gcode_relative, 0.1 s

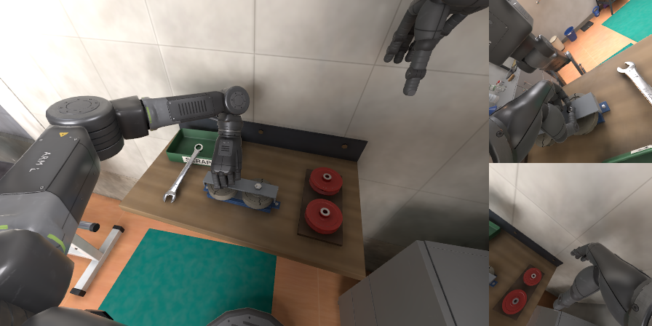R 473 -160 1264, 0 0 -100, 100 0 0, 96, tips 15 -12 123, 21 106 124, 4 106 125, -13 107 122, -28 104 102. L 428 155 938, 0 0 -100, 100 8 0, 6, tips 17 -31 106, 18 -59 108, 7 -44 72, -10 -41 64, -21 -39 58. Base. Head 14 46. Camera 81 -2 1416, 66 18 -73, 24 -97 -2

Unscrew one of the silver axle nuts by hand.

T2 G91 G1 X0.6 Y-0.4 Z0.1 A0.1 B0.1 C6.5 S0.0
T2 M100 (thumb) -0.5 -1.3 -0.3
T2 M100 (middle) 0.0 0.0 -1.3
T2 M100 (ring) 0.0 0.1 -1.3
T2 M100 (little) 0.5 0.3 -1.2
